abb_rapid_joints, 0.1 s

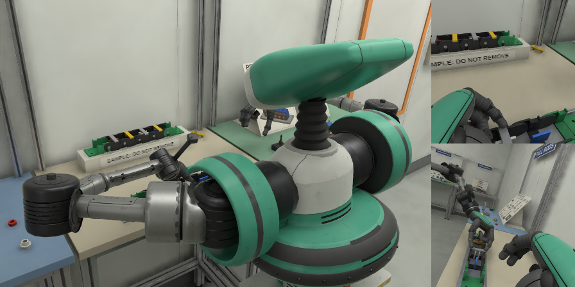R joints 85 66 -76 76 153 -84 -63, 486 -257 1027, -26 54 -80, 28 83 47, 69, tips 15 5 125, 23 89 125, 6 89 126, -10 40 66, -22 39 59. L joints 98 56 -105 126 40 -38 107, 469 21 928, 0 -62 -79, -100 2 -2, 22, tips 18 -21 124, 16 -72 125, 6 -44 70, -10 -41 62, -21 -40 56. Torso joints 233. Base. Camera -385 555 1562, 72 -53 -45, -58 -81 4
T_ROB_R: MoveAbsJ [84.8,65.7,-75.6,75.8,153.3,-83.9,-63.1], vmax, fine, tool0;
T_ROB_R: g_MoveTo 69.3;
T_ROB_R: Set_thumb [14.8,4.5,124.6];
T_ROB_R: Set_index [23.4,88.9,125.5];
T_ROB_R: Set_middle [6.3,88.6,125.5];
T_ROB_R: Set_ring [-9.9,40.3,65.7];
T_ROB_R: Set_little [-21.7,39.4,59.4];
T_ROB_L: MoveAbsJ [98.4,56.3,-105.3,126.5,40.3,-38.1,106.5], vmax, fine, tool0;
T_ROB_L: g_MoveTo 22.5;
T_ROB_L: Set_thumb [17.6,-20.7,123.8];
T_ROB_L: Set_index [16.1,-72.4,125.1];
T_ROB_L: Set_middle [6.1,-43.9,70.5];
T_ROB_L: Set_ring [-9.8,-41.1,62.3];
T_ROB_L: Set_little [-21.1,-39.8,56.3];
Set_torso [232.7];
Set_base [0.0,0.0,0.0];

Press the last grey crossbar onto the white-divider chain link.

T_ROB_R: MoveAbsJ [85.0,65.5,-75.6,75.5,153.3,-84.1,-63.0], vmax, fine, tool0;
T_ROB_R: Set_thumb [14.9,4.3,124.6];
T_ROB_R: Set_index [23.4,88.5,125.4];
T_ROB_R: Set_middle [6.2,88.0,125.6];
T_ROB_R: Set_ring [-9.9,40.3,65.9];
T_ROB_R: Set_little [-21.4,39.4,59.0];
T_ROB_L: MoveAbsJ [98.2,55.9,-105.5,126.3,40.6,-38.6,106.6], vmax, fine, tool0;
T_ROB_L: g_MoveTo 25.2;
T_ROB_L: Set_thumb [15.4,-17.9,124.6];
T_ROB_L: Set_index [15.0,-73.5,125.1];
T_ROB_L: Set_middle [6.1,-43.9,72.0];
T_ROB_L: Set_ring [-9.8,-40.5,64.0];
T_ROB_L: Set_little [-20.9,-39.9,57.4];
